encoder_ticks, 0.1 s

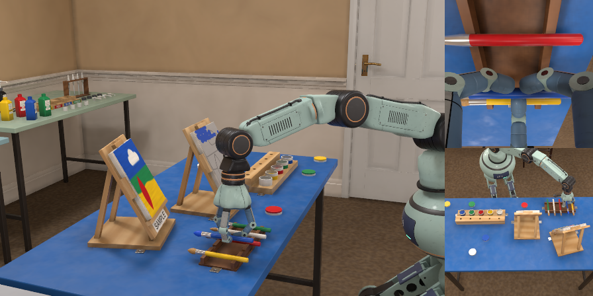R joints -34 59 37 -2 70 -102, 561 409 43, 3 11 -99, -71 70 6, 11, tips 0 -14 131, 10 4 130, -14 8 133. Torso joints 177. Base. Camera 427 1634 608, 12 -96 -25, -99 -12 -1
1665,2718,2472,2028,2845,892,11,0,-14,131,10,4,130,-14,8,133,177,0,0,2048

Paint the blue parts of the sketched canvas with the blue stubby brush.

1666,2723,2470,2028,2843,891,0,0,-12,130,6,5,128,-6,4,127,177,0,0,2048
